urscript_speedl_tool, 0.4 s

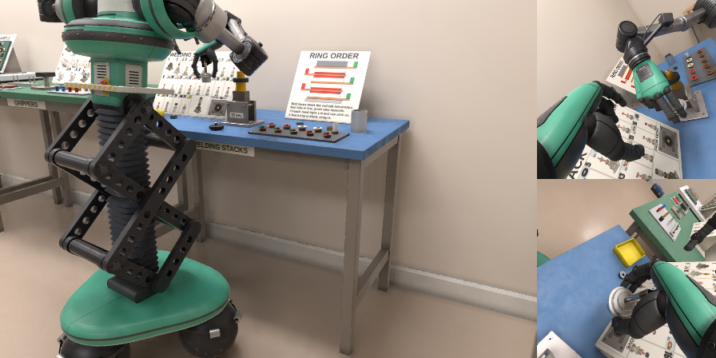R -244 116 1734, 1 100 1, -97 1 26, 47, tips 15 15 124, 24 76 125, 6 76 125, -10 42 56, -22 42 51. L -322 10 1818, 42 91 -6, -90 42 12, 47, tips 15 -4 125, 15 -90 125, 7 -43 74, -10 -40 66, -22 -39 60. Base. Camera 1049, 0 30 95, 100 1 0

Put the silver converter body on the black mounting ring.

speedl(in_tool([0.038, -0.149, -0.137, 0.00, -0.01, -1.62]), a=5) # right
rq_move(171) # right
set_thumb([0.000, 0.000, 0.000]) # right
set_index([0.000, 0.000, 0.000]) # right
set_middle([0.000, 0.000, 0.000]) # right
set_ring([0.000, 0.000, 0.000]) # right
set_little([0.000, 0.000, 0.000]) # right
speedl(in_tool([0.000, 0.000, 0.000, 0.00, 0.00, 0.00]), a=5) # left
rq_move(128) # left
set_thumb([0.000, 0.000, 0.000]) # left
set_index([0.000, 0.000, 0.000]) # left
set_middle([0.000, 0.000, 0.000]) # left
set_ring([0.000, 0.000, 0.000]) # left
set_little([0.000, 0.000, 0.000]) # left
set_base([0.000, 0.000, 0.000])
